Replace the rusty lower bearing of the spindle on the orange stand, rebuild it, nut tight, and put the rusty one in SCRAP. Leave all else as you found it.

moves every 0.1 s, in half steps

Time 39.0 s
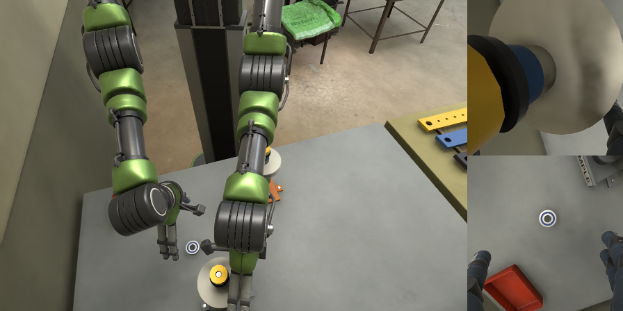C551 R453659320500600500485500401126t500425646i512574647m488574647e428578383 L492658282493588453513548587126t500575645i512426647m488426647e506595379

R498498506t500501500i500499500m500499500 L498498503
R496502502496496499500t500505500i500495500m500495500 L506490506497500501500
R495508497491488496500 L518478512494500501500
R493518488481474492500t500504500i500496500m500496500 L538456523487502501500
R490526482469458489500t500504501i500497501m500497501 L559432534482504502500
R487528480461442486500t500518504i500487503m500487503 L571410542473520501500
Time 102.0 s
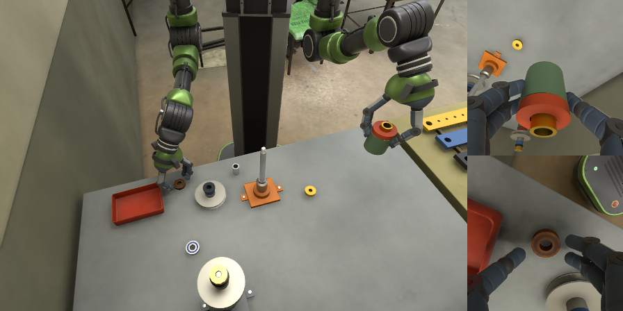C551 R440684371505600495568500573050t500466645i512533647m488532647e449620473 L575623357474593472574500432040t500529645i512471646m488472646e559620454

R511432457500496500500i500504500
R520442427502494501500
R527458398503492502500
R532468382503492502500t500499500
R535474374503492502500
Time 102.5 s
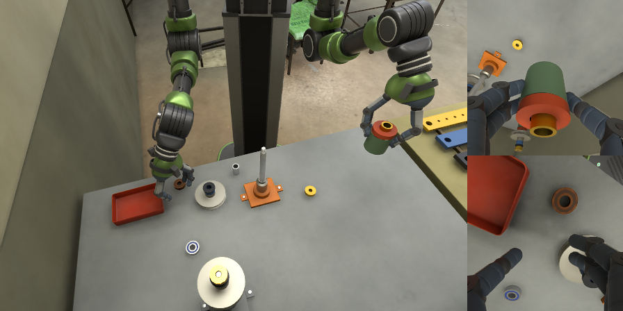C551 R444675357504600497565500576054t500464645i512536647m488535647e449618459 L575623357474593472574500432040t500529645i512471646m488472646e559620454

R536476373502490504500
R536476373502490504500
R536476373502490504500
R534480376502492504500
R532484382501492503500
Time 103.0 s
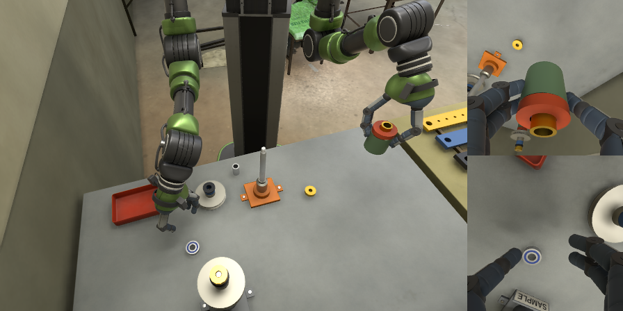C551 R451671329501600500560499580055t500464645i512536647m488535647e453609432 L575623357474593472574500432040t500529645i512471646m488472646e559620454

R529488402
R522490426500496500500
R512494456
hold
hold
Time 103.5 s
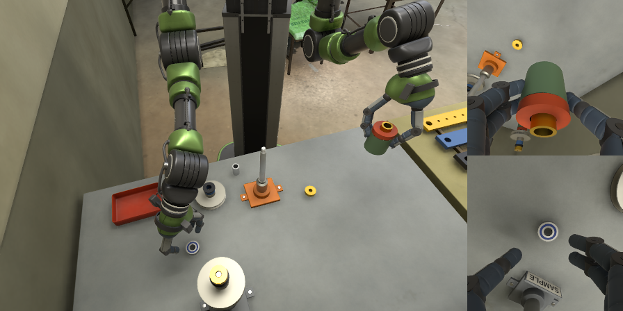C551 R455670316501600501558499581055t500464645i512536647m488535647e455598416 L575623357474593472574500432040t500529645i512471646m488472646e559620454

hold
hold
R498498503
R498502503 L499500502
R498516503e499516497 L499514502e501518496
R499534504e499534497 L498532503e501536496
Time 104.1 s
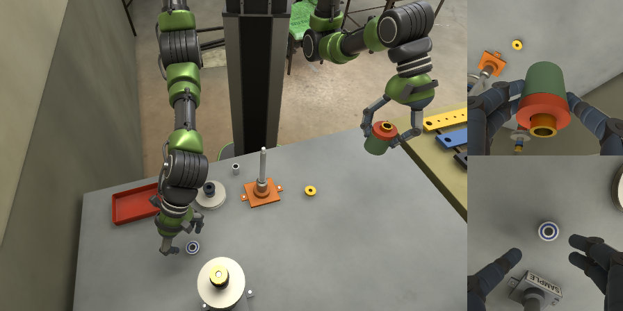C551 R455670316501600500558499581055t500464645i512536647m488535647e455598416 L575623357474593472574500432040t500529645i512471646m488472646e559620454

R499552504e501550496 L499550504e501552498
R498558503e501554496 L498556503e501558498
R499556502e501554496 L499552502e501558496
R499542502e499546497 L499538502e503548492
hold
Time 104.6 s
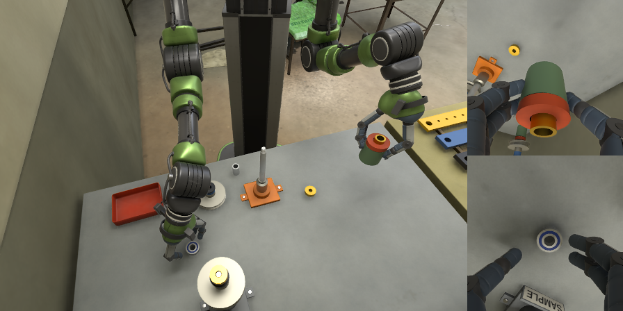C551 R455680316501600500558499581055t500464645i512536647m488535647e455609416 L575634357474593472574500432040t500529645i512471646m488472646e559630455

L499504504
hold
hold
R500512507499500502500
R503526509499498502500
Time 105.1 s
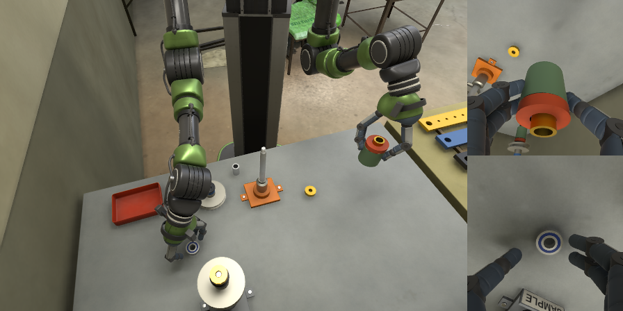C551 R455683317501600500558500581055t500464645i512536647m488535647e456610416 L575635357474593472574500432040t500529645i512471646m488472646e559632454

R505538511
R503536509
R503524507
hold
hold
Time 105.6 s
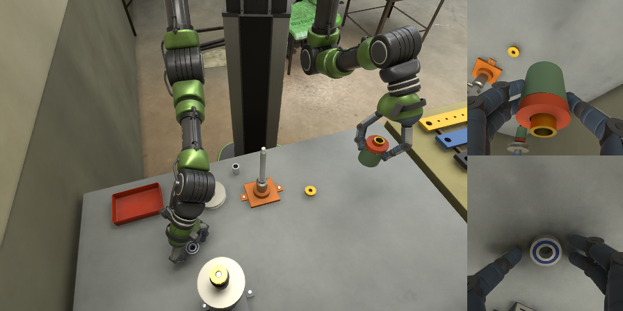C551 R456689318500600500558500582055t500464645i512536647m488535647e456610415 L575636357474593472574500432040t500529645i512471646m488472646e559632454

R499500502
hold
hold
hold
R499500502t500508500i500492500m500492500
R499502502t500512500i500488500m500488500
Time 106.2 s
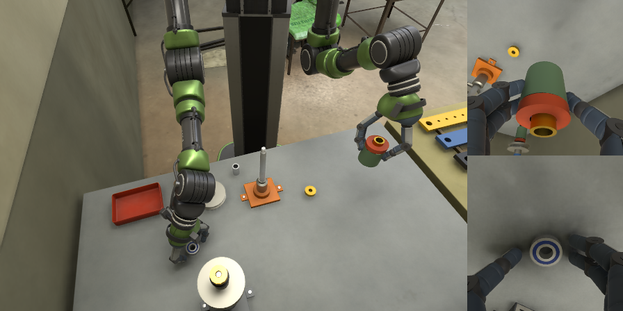C551 R456689317500600500558500582053t500465645i512535647m488534647e456610415 L575636357474593472574500432040t500529645i512471646m488472646e559632454

Rt500512500i500488500m500488500
Rt500512500i500488500m500488500
Rt500501500i500498500m500498500
Rt500505498i500495498m500496498
R496496502t500510496i500492497m500492497
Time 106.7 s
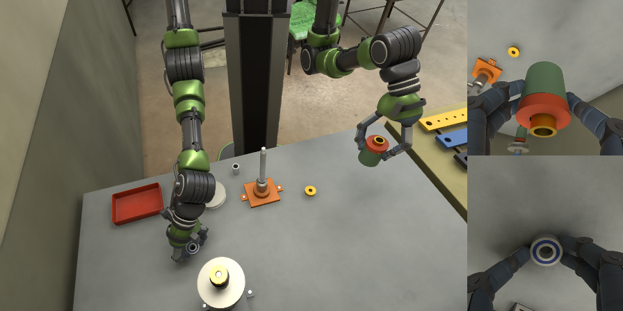C551 R456689317500600500558500582033t500475645i512525647m488524647e456610415 L575636357474593472574500432040t500529645i512471646m488472646e559632454

R496492502t500512496i500491497m500491497
R498488503t500512496i500490497m500490497
hold
hold
Rt500511497
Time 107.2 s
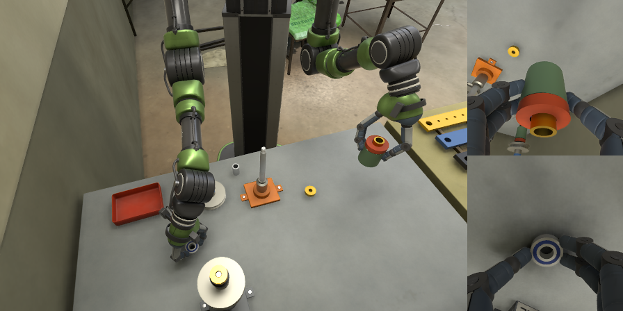C551 R456688317500600500558500582030t500477644i512524646m488523646e456610415 L575635357474593472574500432040t500529645i512471646m488472646e559632454

R499498502
hold
hold
hold
R498492503 L498490503
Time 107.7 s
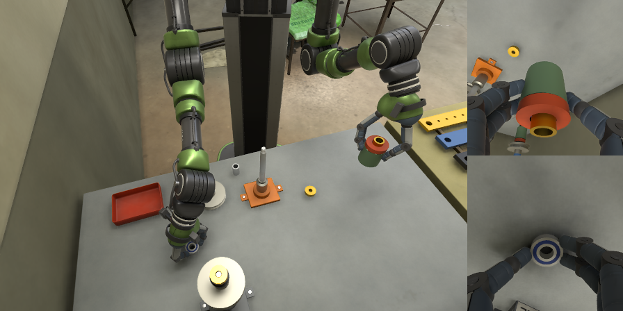C551 R456688317500600500558500582030t500476644i512524646m488523646e456610415 L575636357474593472574500432040t500529645i512471646m488472646e559632454

R498480503e501480496 L498478503e501482496
R498462503e501462496 L498458503e501464496
R498444503e501444496 L501442503e502448494
R499436504e501438496 L499434504e502442494
R499440504e501436496 L499438504e501440498
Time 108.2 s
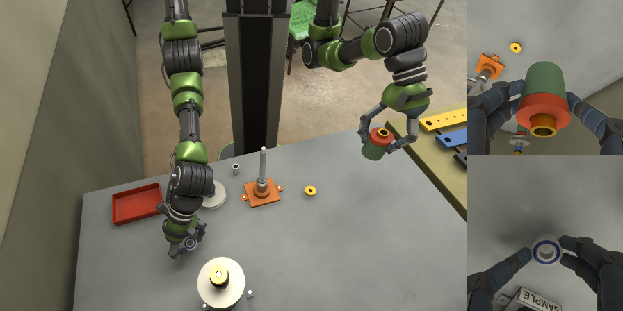C551 R456681317500600500558500582030t500476644i512524646m488523646e456604416 L575629357474593472574500432040t500529645i512471646m488472646e559626454

R499454504e500446493 L498452503e500452500
hold
hold
hold
hold
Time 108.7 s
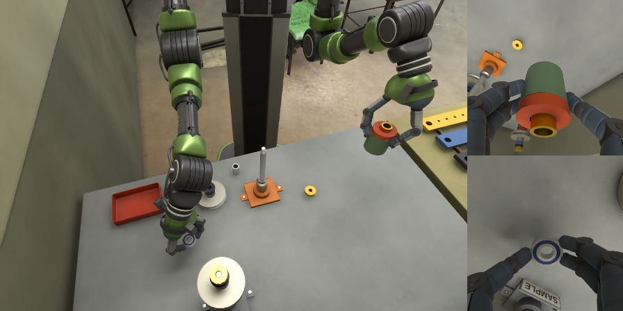C551 R456676317500600500558500582030t500476644i512524646m488523646e456598415 L575623357474593472574500432040t500529645i512471646m488472646e559620454

R502486504
R506474509
R518454519500496500500 L499494504
R531436533500492500500
R547418545500488500500
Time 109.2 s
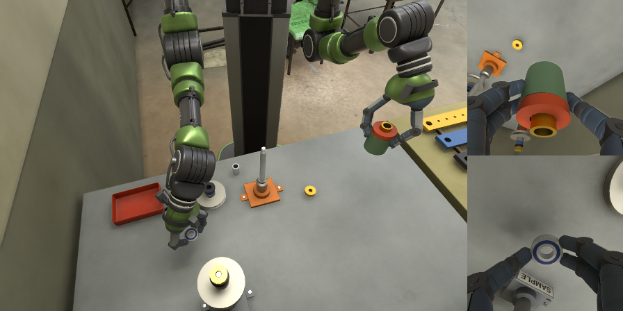C551 R459669320500600500556500583030t500476644i512524646m488523646e457600419 L575623357474593472574500432040t500529645i512471646m488472646e559620454

R559408556500484500500
R566400560500482500500
R569398562501480498500
R569398562501478498500
R568400564501476498500
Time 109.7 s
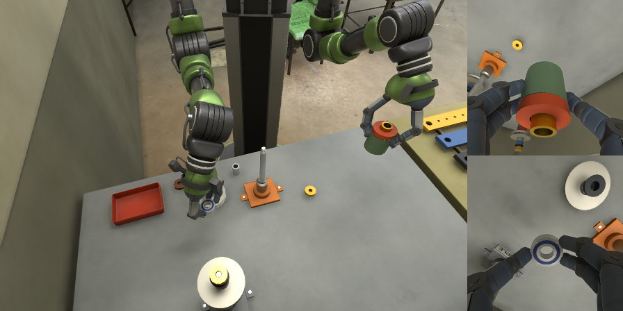C551 R472650331500600499545500590030t500476644i512524646m488523646e459607430 L575623357474593472574500432040t500529645i512471646m488472646e559620454

R568400564500476500500
R570402565500476500500
R575408568500476500500
R580418572503476499500
R584438577503478499500
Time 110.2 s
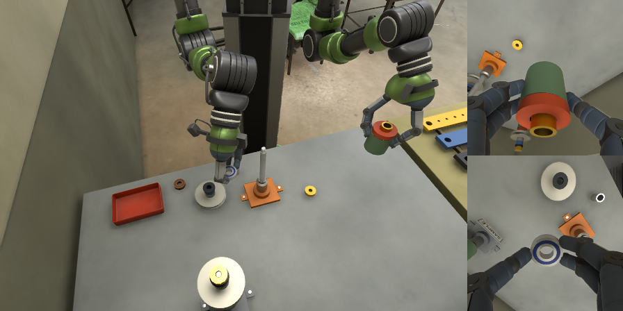C551 R487632344500600499529501596030t500476644i512524646m488523646e463610436 L575623357474593472574500432040t500529645i512471646m488472646e559620454

R585460578503480499500
R589482580500484500500
R587498579500486500500
R576506569501490498500
R557506555501492498500
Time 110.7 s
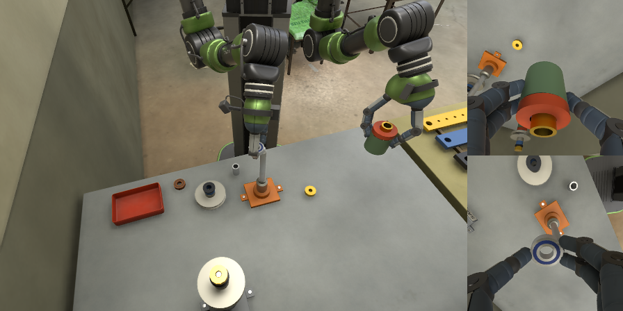C551 R504630358500600500519500598030t500476644i512524646m488523646e468612442 L575623357474593472574500432040t500529645i512471646m488472646e559620454

R535504535
hold
R504500508
hold
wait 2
R498500503501502503500
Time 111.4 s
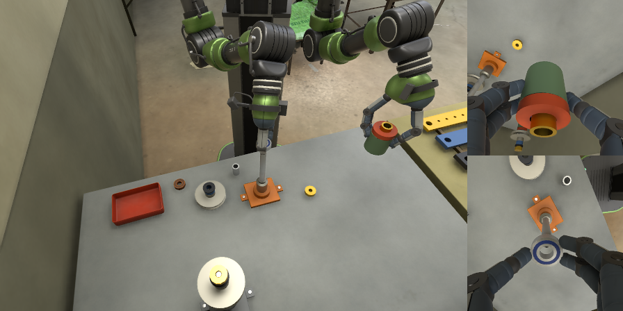C551 R508630361500600500518500598030t500476644i512524646m488523646e469612444 L575623357474593472574500432040t500529645i512471646m488472646e559620454

R498506503502502504500
R498514503
R498522503
R498528503
R498532503
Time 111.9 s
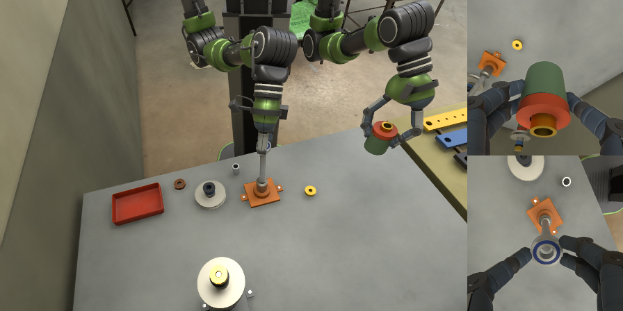C551 R508633361499600501519499598030t500476644i512524646m488523646e469612445 L575623357474593472574500432040t500529645i512471646m488472646e559620454

R498532503
R498534503
R498540503
R498550503
R498562503
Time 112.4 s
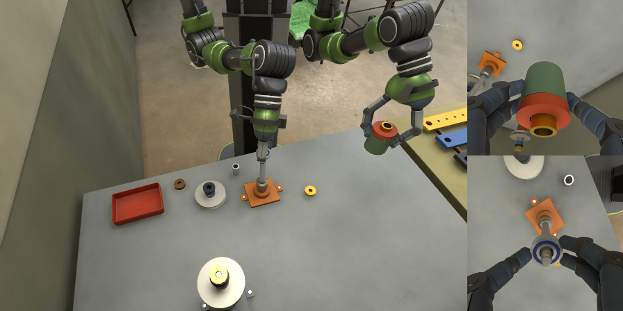C551 R508641361499600501519499598030t500476644i512524646m488523646e467613447 L575623357474593472574500432040t500529645i512471646m488472646e559620454

R498568503
R498560503
R498548503
R498530503
hold
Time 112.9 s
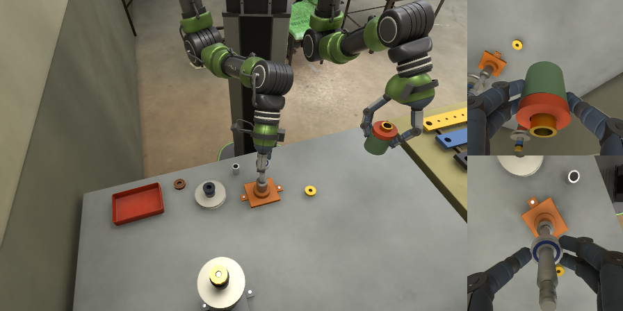C551 R508652361499600501519499598030t500476644i512524646m488523646e466614449 L575623357474593472574500432040t500529645i512471646m488472646e559620454

hold
hold
Li500531487m500528490
hold
Rt500506499i500495499m500495499
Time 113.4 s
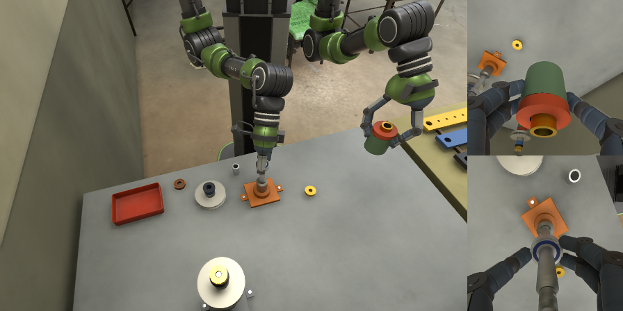C551 R508653361499600501519499598030t500476645i512524646m488523646e466614449 L575623357474593472574500432040t500529645i512471646m488472646e559620454

R496498502t500501500i500499500m500499500
Rt500499500i500502500m500502500
Rt500498500i500503500m500503500
R489500505t500496500i500504500m500504500
R476498508t500491500i500508500m500508500
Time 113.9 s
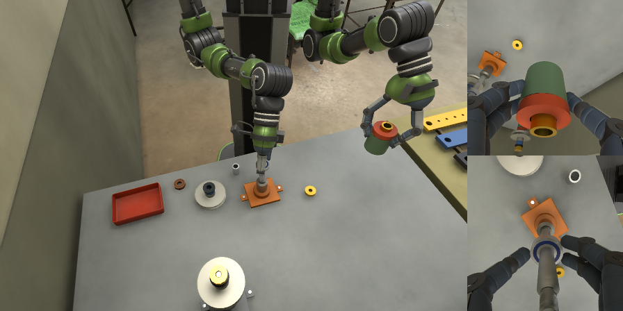C551 R507653361499600501519499598036t500473645i512527646m488526646e465615449 L575623357474593472574500432040t500529645i512471646m488472646e559620454

R452502514498500496500t500490500i500508500m500509500
R431506521498502489500i500507500
R418522534496504481500
R418542549493506471500m500502500
R430560559491508463500
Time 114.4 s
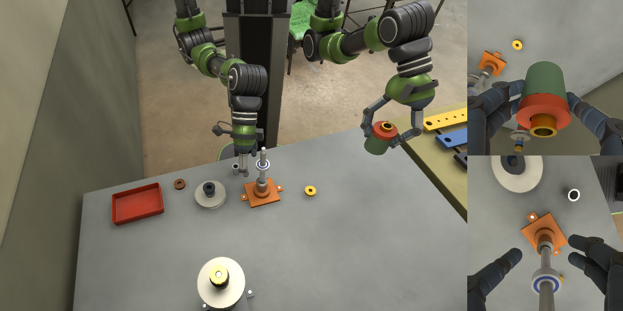C551 R496655365507600499520499598054t500464645i512535646m488535646e457618459 L575623357474593472574500432040t500529645i512471646m488472646e559620454

R449574567490508460500
R464580570489508459500
R473584571489508462500
R477578564491506466500
R482564553493506474500
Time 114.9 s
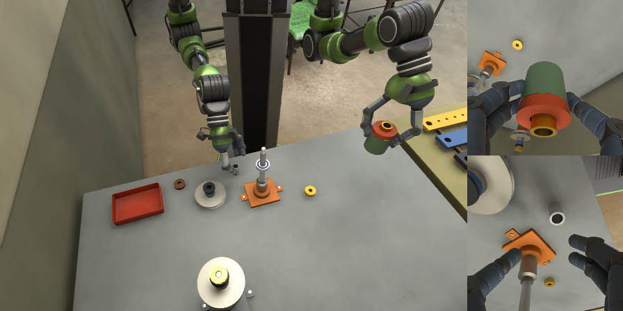C551 R488671378532594492525500597055t500464645i512536646m488535646e447620481 L575623357474593472574500432040t500529645i512471646m488472646e559620454

R487544537495504482500
hold
hold
R498502503
hold
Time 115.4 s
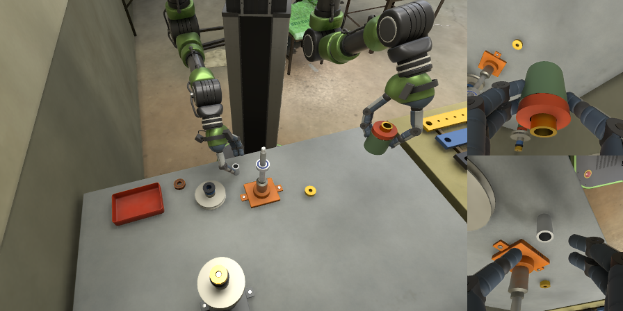C551 R487676382540591489527500596055t500464645i512536646m488535646e445619488 L575623357474593472574500432040t500529645i512471646m488472646e559620454

hold
R498512503t500504500i500495500m500496500
R498526503
R498542503t500505500m500495500
R498550503t500501500i500499500m500500501
